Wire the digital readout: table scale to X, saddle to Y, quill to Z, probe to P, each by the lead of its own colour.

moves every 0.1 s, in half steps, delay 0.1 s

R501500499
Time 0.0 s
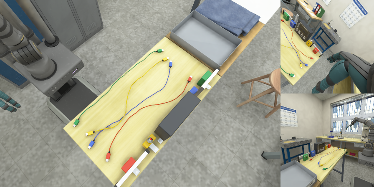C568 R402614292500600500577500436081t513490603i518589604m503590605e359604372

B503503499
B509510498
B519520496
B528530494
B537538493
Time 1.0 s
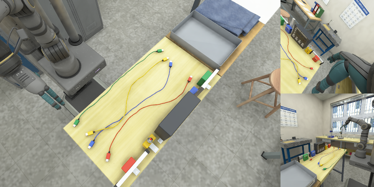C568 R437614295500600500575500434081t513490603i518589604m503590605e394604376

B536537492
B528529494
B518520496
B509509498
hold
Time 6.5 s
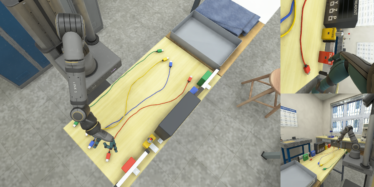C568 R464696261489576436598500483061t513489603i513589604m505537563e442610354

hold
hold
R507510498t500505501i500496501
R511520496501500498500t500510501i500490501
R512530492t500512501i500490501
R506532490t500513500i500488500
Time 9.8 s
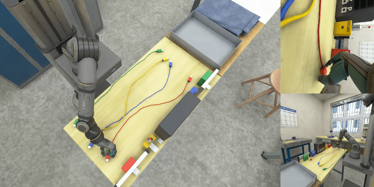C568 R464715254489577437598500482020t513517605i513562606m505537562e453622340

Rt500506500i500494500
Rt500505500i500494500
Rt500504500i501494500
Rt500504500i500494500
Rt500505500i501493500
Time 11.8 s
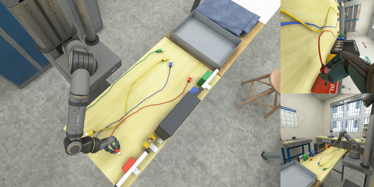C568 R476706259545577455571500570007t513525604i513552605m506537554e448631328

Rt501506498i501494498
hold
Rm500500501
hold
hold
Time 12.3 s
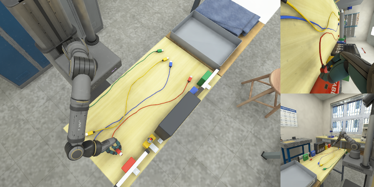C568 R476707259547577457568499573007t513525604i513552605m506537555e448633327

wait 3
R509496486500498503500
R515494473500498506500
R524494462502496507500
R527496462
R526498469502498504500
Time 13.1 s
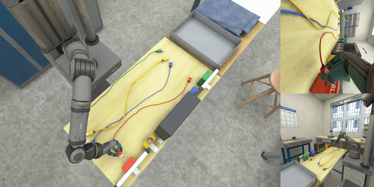C568 R479706255545579458567501574007t513525604i513552605m506537555e448637325

R521498478
R516498484
R513498488
R513500488
R512500489
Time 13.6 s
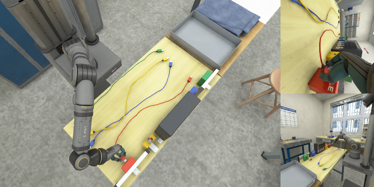C568 R482706251544580459567501574007t513525604i513552605m506537555e448640323

R509498492
R507498495498500499500t499506499
Rt498508498i501492498m500500499
Rt498509498i501491498
Rt498510497i502489497
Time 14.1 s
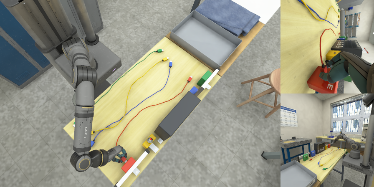C568 R483706250545579458567501574006t514526604i513552605m506537554e448641322

Rt498511497i502488496m500501499
R504500495t500521492i504479491
R505500491500498500500t502531485i506469483
R506502487500496500500t502534482i507467480
R507502485
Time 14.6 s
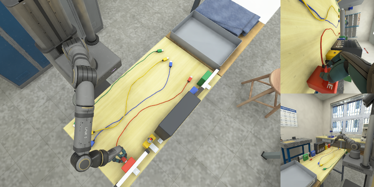C568 R484706250545579459566501575005t514527604i513551605m506538553e448642322

R507500482500496500500t502533483
R508500481t502532483
R510500479498496499500
R511500478
R512500479t503531483
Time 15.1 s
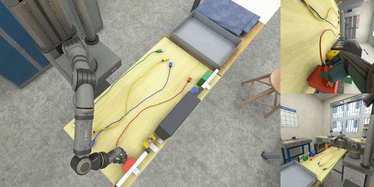C568 R484706249546580461564501577004t515529603i514552605m506538553e447645319

R512502479
hold
R507500485
R505500488
R501500493499504502500
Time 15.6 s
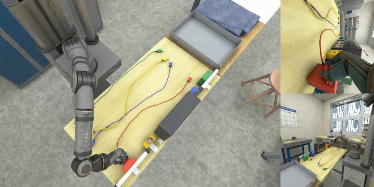C568 R485706248547579461563501578003t517530603i514554606m506538553e446647319

R500500500497506500500
R499500507497508500500
R499500510498508499500
R499500510500506500500
hold
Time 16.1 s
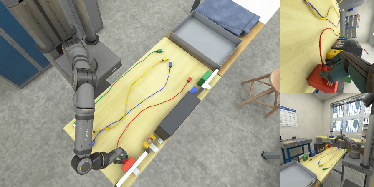C568 R485706248546579459566501575004t515529603i514552605m506538553e448643321

Rt504532482
hold
hold
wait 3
Rt502518493i503482493
R498498506t500501500i500499500
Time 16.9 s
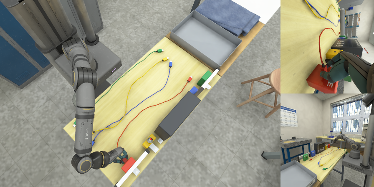C568 R485706249545579458567502575005t514528604i513552605m506538553e448642321

Rt500499500i500501500
R496498507t500499500i499502500
R490488515t501499499i500502499
R484472531t501499499i500503499
R481450563504504501500t500492500i500508500m500499503
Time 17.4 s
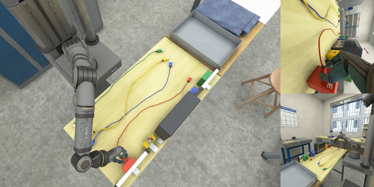C568 R483705251545579458567502575010t514523604i513555605m506538553e448640323

R484434594513510500500t499492500i500507500m500500505
R494426623526522501500m500500505
R508424643538534501500t499498500m500500505
R523428653548542501500m500499504
R538434657554548501500m500499504
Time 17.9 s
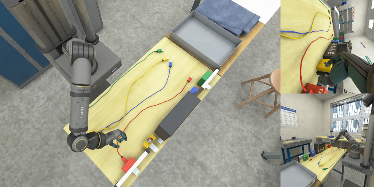C568 R483692273539585465577491563020t513516604i513561605m506537560e448619342

R552444656558550502500
R563454655558550502500
R577464651558550502500
R586472646558550502500
R599480638560550500500
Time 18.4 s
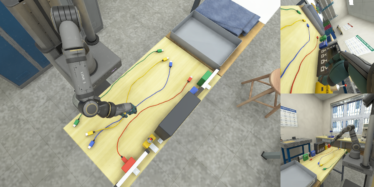C568 R495683304529595488593475526020t513517604i513562605m506537562e435606363

R609488631560550500500
R618500620557550501500
R628508612557552501500
R635520600557552501500
R640528591557552501500
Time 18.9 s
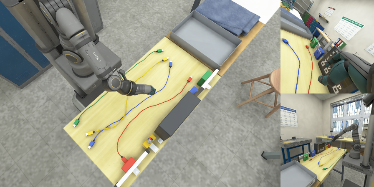C568 R515682326529595512595473487020t513517604i513562605m506537562e430604369

R647540579557552501500
R651546569557552501500e613534511
R653556558557552501500
R653562548555550499500
R647570540548544499500
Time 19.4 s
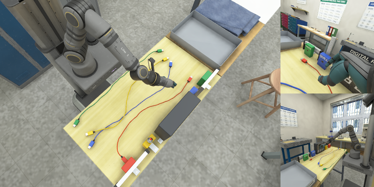C568 R547691343537585538582489444020t513517604i513562605m506537562e452611371

R635572532538534498500
R604566525524522499500
R574554518513514497500
R540534508
R520518501
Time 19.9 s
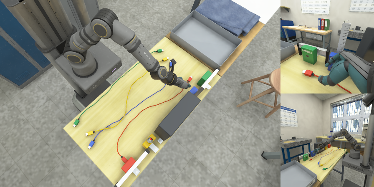C568 R567703349544577546572500431020t513517604i513562605m506537562e468623371

R507506498500500500500
hold
hold
hold
hold
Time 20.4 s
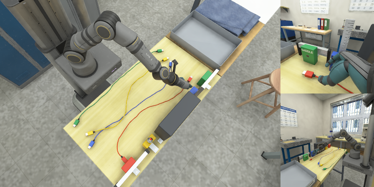C568 R568704349544577546572500431020t513517604i513562605m506537562e469624371

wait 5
R497498497
hold
hold
hold
hold
R511502515
R524508531501502498500
R536524544
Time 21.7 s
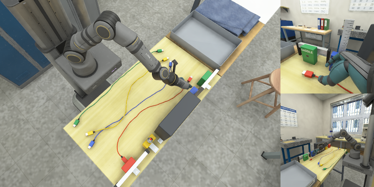C568 R568704350544577546572500431020t513517604i513562605m506537562e470624371

R541536548
R535542540
R525540529
R516534519
R509530511
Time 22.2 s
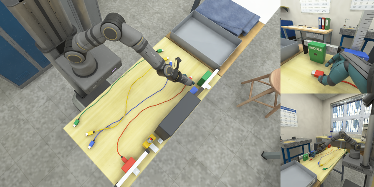C568 R575711358545577546571500430020t513517604i513562605m506537562e475630375

hold
R503510503
hold
hold
hold
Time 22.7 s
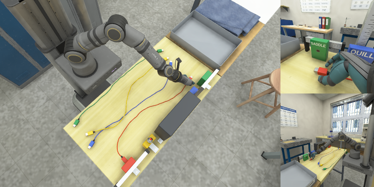C568 R576714359545577546571500430020t513517604i513562605m506537562e477632376

R500500497t500502501i500499501
Rt500504501i500497501
Ri500496500
R498500499t500505500i500494500
Rt500506500i500494500
Ri500495500
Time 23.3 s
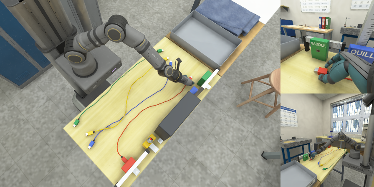C568 R577715359545577546571500430014t513521605i513558605m506537562e477633376

Rt500505500i500494500
R497496497t499505500i500494500e500500506
R494486492t500503499i500497499e495492503
R488472487501502498500t500508497i501493497m500500499
R477452478501518498500t501513495i502488495m500500497
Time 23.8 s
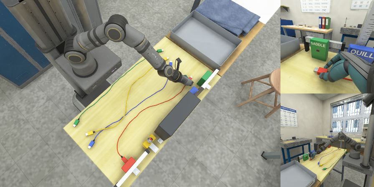C568 R576714359545577546571500430007t513525605i513553606m506537562e476632376

R465440473500534500500t501514495i502487495
R455438475500554500500m500500497
R447444476502566501500i502487496m500500497
R441452477502574501500
R437458476500578500500m500500497
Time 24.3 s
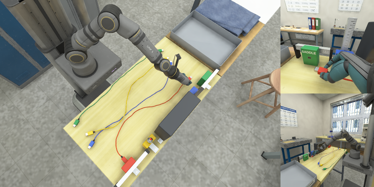C568 R570705354554576535554500416005t513526604i513552605m506537559e470625384

R437464473500580500500
R436472470498580499500e472520589
R439480464498580499500m500500498e483524567
R439488457498580499500e494526547
R443494452500580500500e507532535
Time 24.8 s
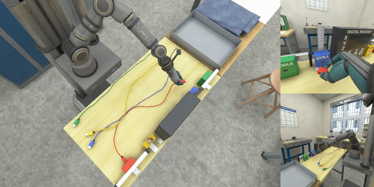C568 R559698348564576504505501400005t513527604i513552605m506537555e464626403

R445500451500580500500m500501498e519536521
R447506451500580500500
R450512450500578500500
R453518450500578500500
R459524450500576500500
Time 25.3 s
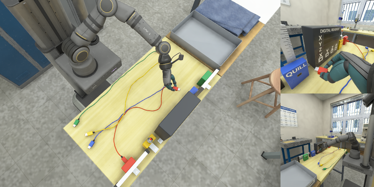C568 R548698338557576470453501412006t513527604i513552605m506538553e467633407

R472532450500562503500
R487536453500546503500
R498530465502526501500
R501518480500514500500
R499506492
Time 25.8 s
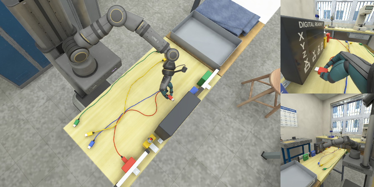C568 R542704328541577450422500437006t513527604i513552605m506538553e476643402

hold
hold
hold
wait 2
R509500486500494503500
R519502477499490507500
